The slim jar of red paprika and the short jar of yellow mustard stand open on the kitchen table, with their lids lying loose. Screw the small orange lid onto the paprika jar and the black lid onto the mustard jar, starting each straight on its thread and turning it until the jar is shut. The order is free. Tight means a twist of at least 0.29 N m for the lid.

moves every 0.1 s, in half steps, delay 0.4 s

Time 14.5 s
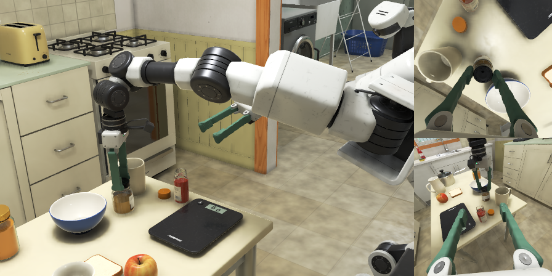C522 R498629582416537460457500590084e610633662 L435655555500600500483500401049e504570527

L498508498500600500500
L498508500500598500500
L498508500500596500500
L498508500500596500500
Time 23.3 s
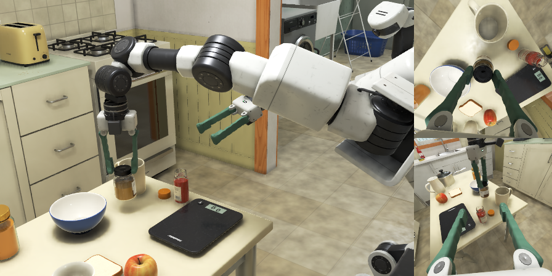C522 R496629581416538460457500590084e610632662 L437647555500600500600500495049e506563525

hold
hold
L500498500
hold
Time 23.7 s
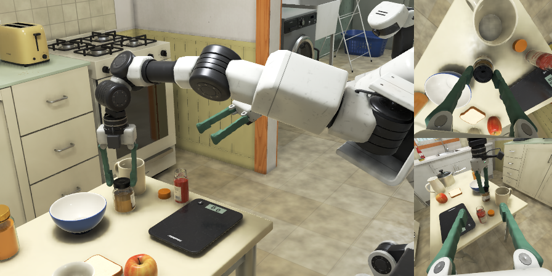C522 R496629581416538460457500590084e610632662 L436655555500600500600500492049e504568525

hold
L500500500500500500524
hold
hold
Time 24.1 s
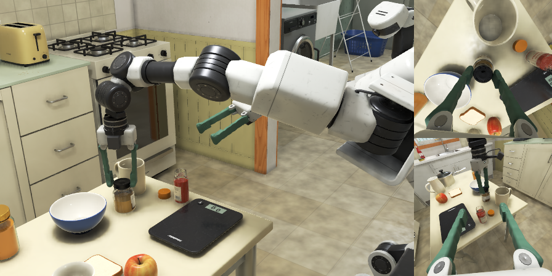C522 R496629581416538460457500590084e610632662 L436655556500600500600500493049e504568524

hold
hold
hold
L502494500500498500500
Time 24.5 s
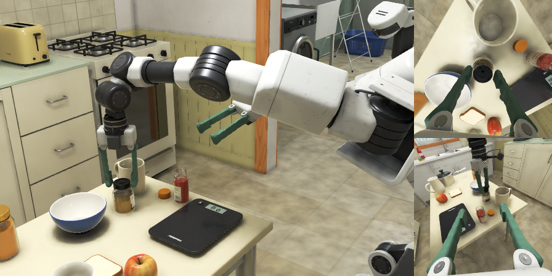C522 R496629581416538460457500590084e610632662 L436655556500600500600500492062e504569524

L506480502500492500500
R504504500500502500483 L516470509500478500500
R512512499500504502500 L535472524500452500500
R522524497500508502500 L552482533500434498486
R534536496500512504500 L560496536500432498500
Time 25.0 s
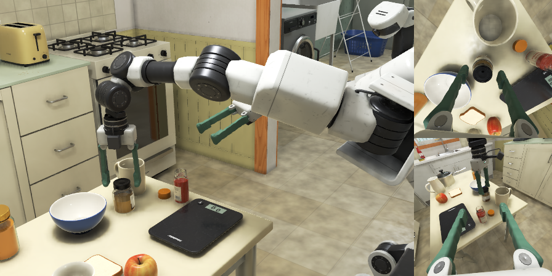C522 R496629581416538460457500590084e610632662 L436655556500600500600500493073e504568524

R540544496498516506500 L558506535500434500500
R544552497498518506500 L556512535500434500500
R544552495498518508500e551572489 L556516535500436498500
R537552492498516508500e556582473 L554522533500436498500
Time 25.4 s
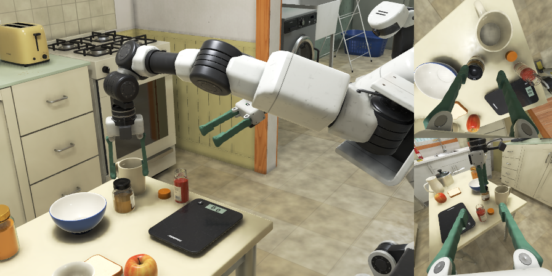C522 R499632581415537463460500592075e612635662 L443650560500600500597500524073e504564521

R519554491498516508500e542566468 L548536529500438498500
R501552490498514508500e519536475 L541544526502442500500e492520494
R488538493500510506500 L527544518502460498500e496512496
R482516497 L512530507500478498500e496506500
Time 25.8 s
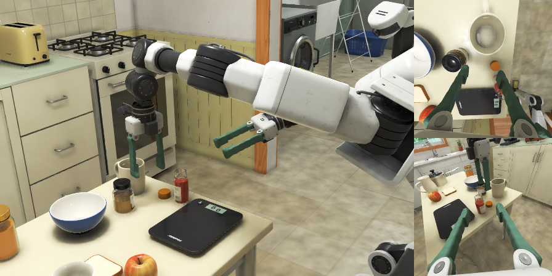C522 R508642580409533473471500596067e621648661 L455652568500600500575501567067e502565515

R488504497 L502516500
L500506500500498500500
hold
hold
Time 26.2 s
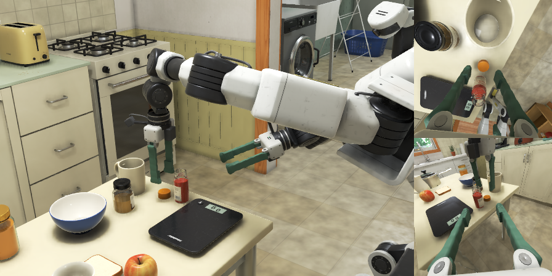C522 R509653578406528481480500598067e626658656 L463660573500600500543500590059e501569514

L500510500
L498520500e498500500
Re502498500 L498534498e500502498
L500540498502500500500e494510496
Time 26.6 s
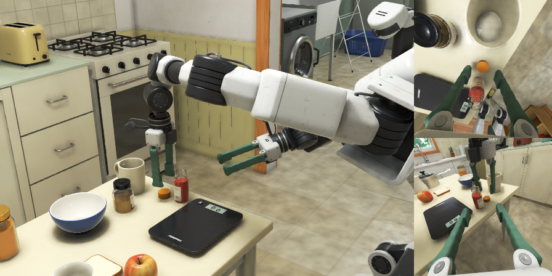C522 R508653578406528482481500598067e625658655 L464662573500600500539500592059e501570514

Re502496500 L500538500
L500536500
L500528500
L498510502500500500464
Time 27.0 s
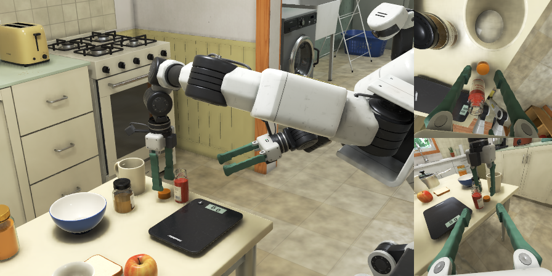C522 R508653578406528482481500598067e625658655 L464666573500600499539500592059e501570514

L500506498
R500500500
hold
hold
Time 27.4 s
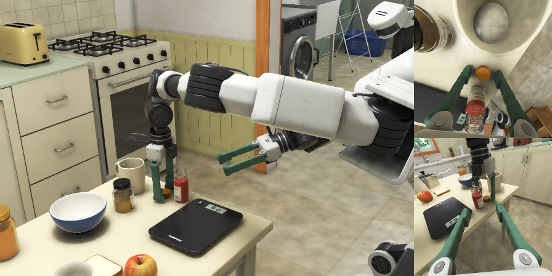C522 R507653578406528482481500598067e625657655 L463674573500600500539500592059e500574514

hold
hold
hold
L500486500500490502500
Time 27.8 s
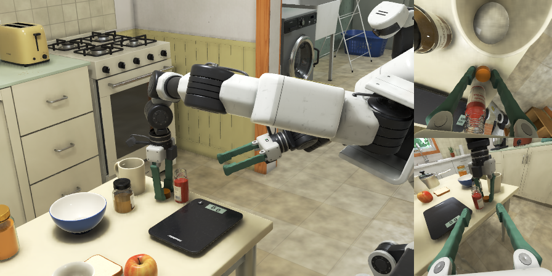C522 R508653578406528482481500598067e625657655 L463674573500600500539500592038e500575514

L500466502500474502500e506476498
L500436500500454500500e508456498
L502414500500436500500e516438501
L502412498500424500500e518438499
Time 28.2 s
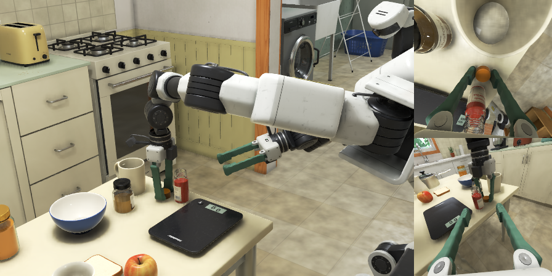C522 R508653578406528482481500598067e625657655 L463674573500600500538500592038e500575514

L504422498500418498500e518446501
L506442496500416498500e512466501
L506454498500416500500e512468501
L508470496498414500500e508480496
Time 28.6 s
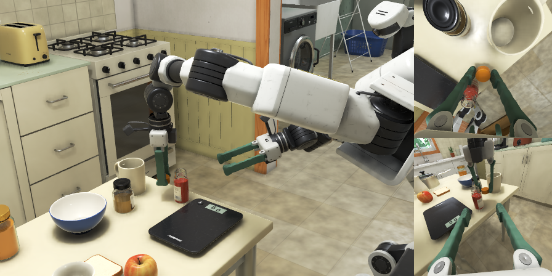C522 R507653578406528482481500598067e625657655 L464660573499600501501499600038e501566513

L508474496500414498500e506484496
L508482494500416498500e504488494
L510486495500416498500e500496492
L510490495500418500500e497504490
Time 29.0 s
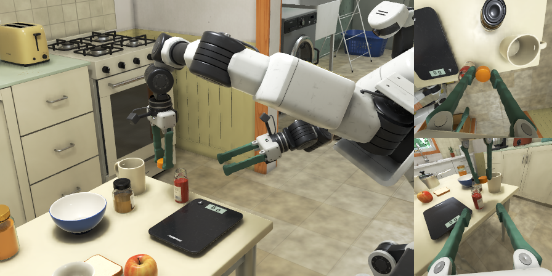C522 R508653578406528482481500598067e625657655 L465648573499600501442499582038e504557513

L510492495500418500500e501494490
L510494495500418498500e502492492
L510492497500416498500
L510494497500416500500e499500490
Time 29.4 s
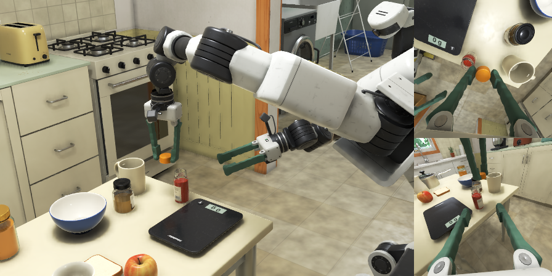C522 R508653578406528482481500598067e625657655 L467644572500600500405499532038e505555511

L510496495500418500500e503490490
L510500495500420500500e504488492
L510502495500424498500e503494490
L508508496500440498500e497506490
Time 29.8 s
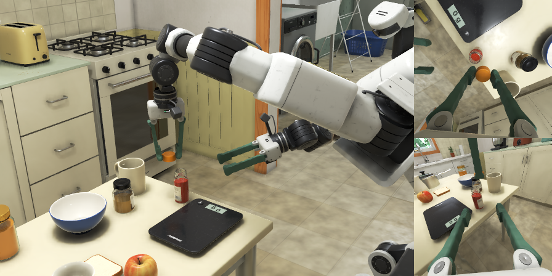C522 R508653578406528482481500598067e625657655 L469642571500600500404500471038e505555509

L504514498500462500500e494510492
L502518498500482500500
L502518500500494500500
L500512500
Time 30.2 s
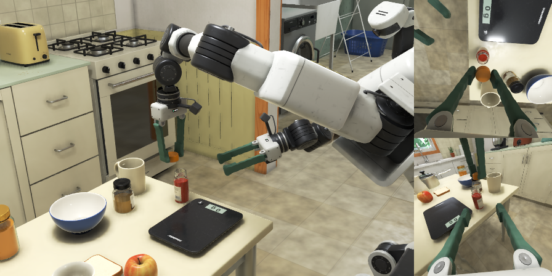C522 R508653578406528482481500598067e625657655 L471642569500600500435500424038e506553507

hold
hold
hold
L508500494
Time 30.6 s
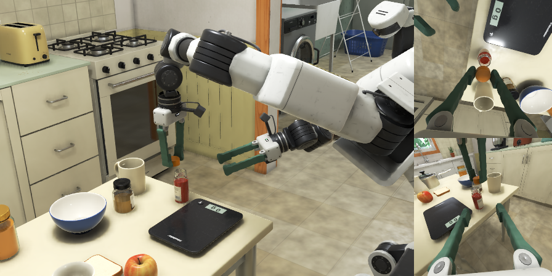C522 R508653578406528482481500598067e625657655 L472646569500600500445500416038e504555506

L517502489
L523504485
L523508483
L515510489
L506510496
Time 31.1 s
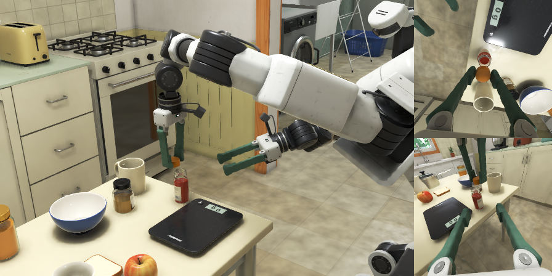C522 R508653578406528482481500598067e625657655 L472646569500600500445500416038e504555505

hold
L500502500
hold
hold
